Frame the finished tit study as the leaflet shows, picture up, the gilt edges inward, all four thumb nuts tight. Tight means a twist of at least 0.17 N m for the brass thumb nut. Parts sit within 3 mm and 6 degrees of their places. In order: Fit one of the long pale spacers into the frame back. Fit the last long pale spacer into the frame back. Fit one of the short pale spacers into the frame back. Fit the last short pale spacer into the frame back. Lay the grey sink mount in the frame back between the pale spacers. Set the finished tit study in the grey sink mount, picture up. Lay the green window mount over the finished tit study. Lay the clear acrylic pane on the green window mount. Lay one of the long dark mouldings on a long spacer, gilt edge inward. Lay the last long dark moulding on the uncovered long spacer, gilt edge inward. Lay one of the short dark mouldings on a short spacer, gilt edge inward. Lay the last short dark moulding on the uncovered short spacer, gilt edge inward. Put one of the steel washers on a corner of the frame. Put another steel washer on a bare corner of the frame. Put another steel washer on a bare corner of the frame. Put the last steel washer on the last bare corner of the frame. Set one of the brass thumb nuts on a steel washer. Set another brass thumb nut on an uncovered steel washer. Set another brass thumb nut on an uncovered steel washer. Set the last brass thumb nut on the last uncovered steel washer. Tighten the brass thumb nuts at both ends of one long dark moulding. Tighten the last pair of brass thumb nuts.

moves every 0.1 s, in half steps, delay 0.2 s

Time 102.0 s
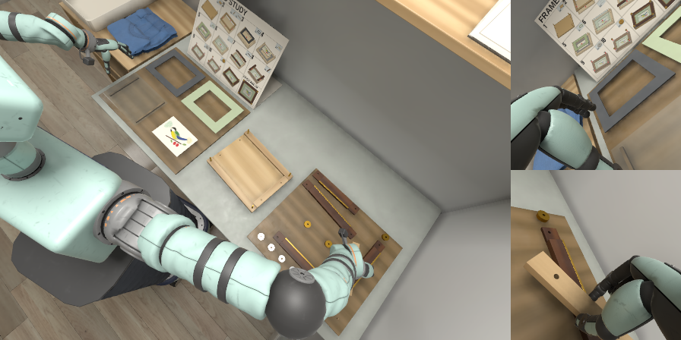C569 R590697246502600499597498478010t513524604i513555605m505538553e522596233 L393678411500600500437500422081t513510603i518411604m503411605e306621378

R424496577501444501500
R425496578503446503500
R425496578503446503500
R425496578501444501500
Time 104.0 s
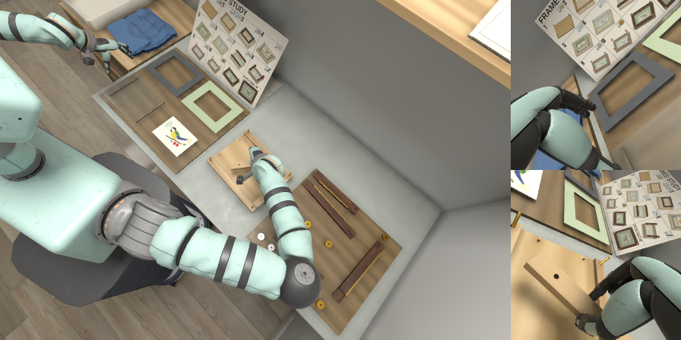C569 R511696332499600501473499596010t513524604i513555605m505538553e533633243 L393678411500600500437500422081t513510603i518411604m503411605e306621378

R436508566501452501500
R447524555501460499500
R468542533501476499500
R487550509
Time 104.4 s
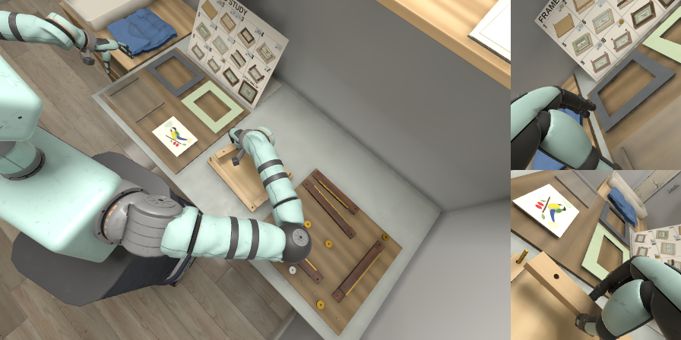C569 R495699349499600501436499577010t513524604i513555605m505538553e533648263 L393678411500600500437500422081t513510603i518411604m503411605e306621378

R497534497
hold
hold
hold
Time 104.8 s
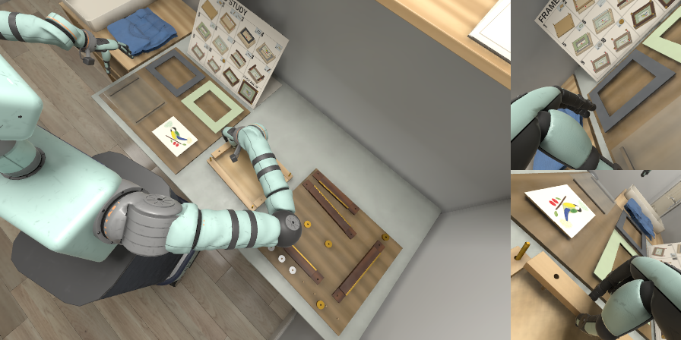C569 R493706350499600501433498575010t513524604i513555605m505538553e531653265 L393678411500600500437500422081t513510603i518411604m503411605e306621378

hold
hold
R499502499
R499508499t501509498i502489497
R500510497503500500500
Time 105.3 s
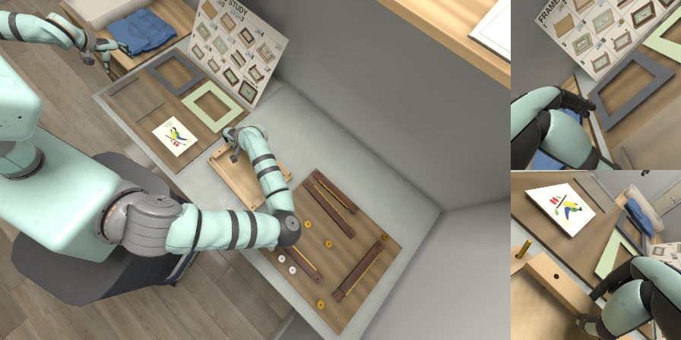C569 R493707350499600501433499575010t513524604i513555605m505538553e531653265 L393678411500600500437500422081t513510603i518411604m503411605e306621378

R501508499
hold
R500500497
R500500497
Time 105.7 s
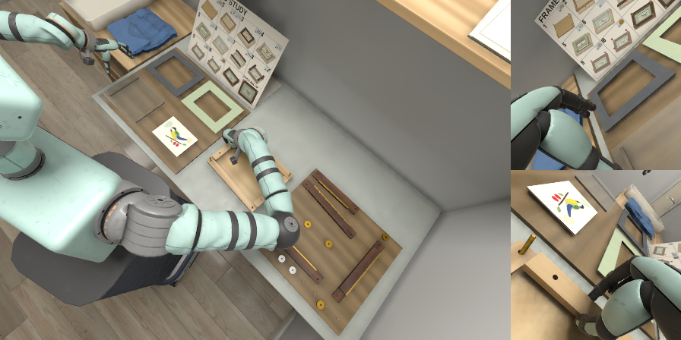C569 R494709350499600502434498575011t513523604i514555605m505538553e530655264 L393678411500600500437500422081t513510603i518411604m503411605e306621378

R499502499
R499504499
R500506497
R500506497499502501500
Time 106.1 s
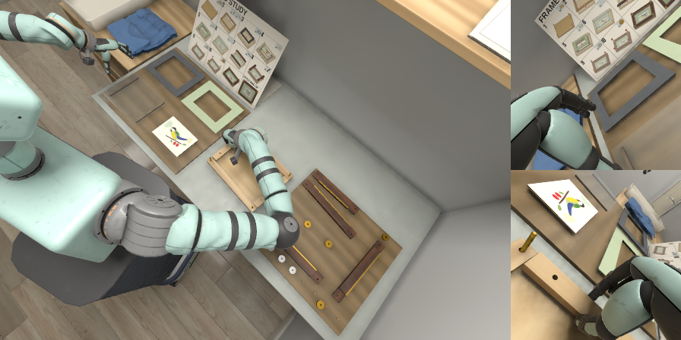C569 R494709350499600502434498575011t513523604i514554605m505538553e530655264 L393678411500600500437500422081t513510603i518411604m503411605e306621378

hold
R499504499499500501500
R499504499499496501500
hold
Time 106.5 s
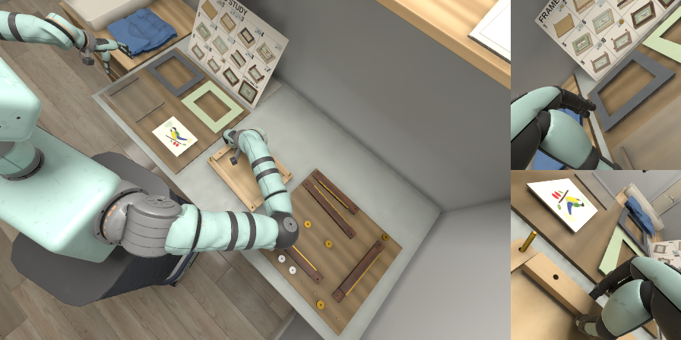C569 R494710350498600502434498575011t512523604i514554605m505538553e530655264 L393678411500600500437500422081t513510603i518411604m503411605e306621378

R500504497500500500500
R500504497500502500500
hold
hold
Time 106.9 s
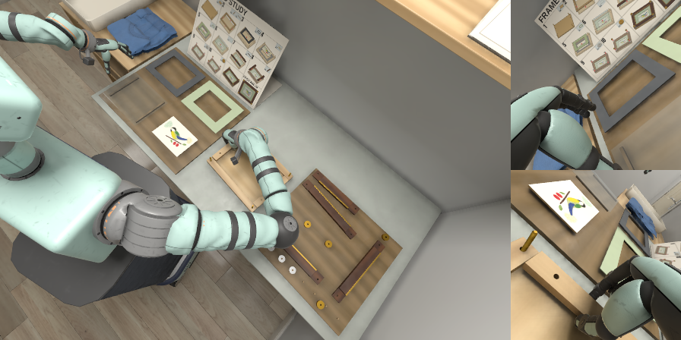C569 R494710350498600501433497575011t512523604i514554605m505538553e530655264 L393678411500600500437500422081t513510603i518411604m503411605e306621378

R499504499500504500500
R497506500t502510498
R499506499500500500500
R500504497500496500500
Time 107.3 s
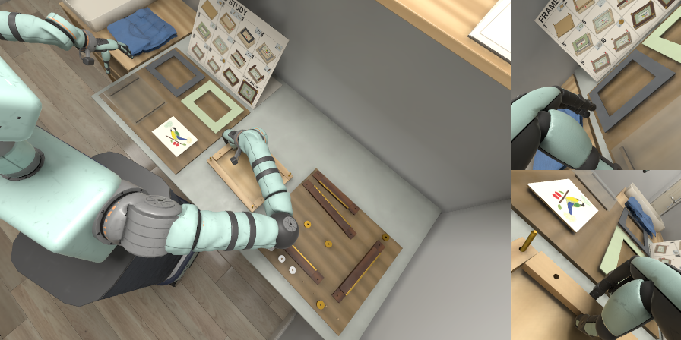C569 R494710350498600502435498576011t512523604i514554605m505538553e530656264 L393678411500600500437500422081t513510603i518411604m503411605e306621378

R500502497500498500500
R499502499500502500500
hold
hold
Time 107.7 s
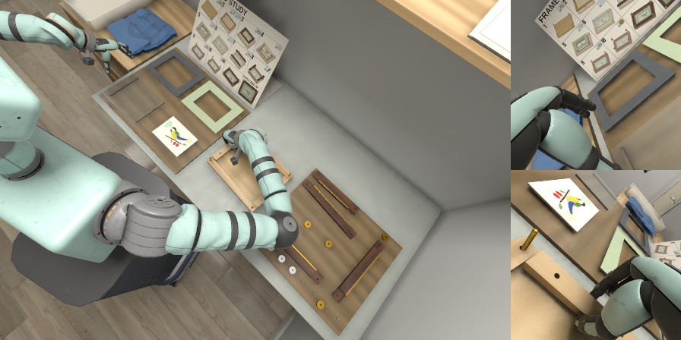C569 R494711350498600502434497575011t513522604i514554605m505538553e530656264 L393678411500600500437500422081t513510603i518411604m503411605e306621378

R499504499499504501500
R497506500t502511497i500491497
R499506499500500500500
R500504497500496500500
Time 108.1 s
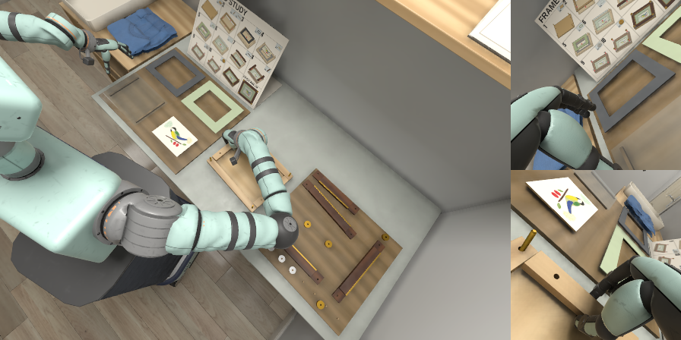C569 R493711351498600501436498576011t513522604i514553605m505538553e530656264 L393678411500600500437500422081t513510603i518411604m503411605e306621378

R500504497500498500500
R500502500500502500500
hold
R499502499
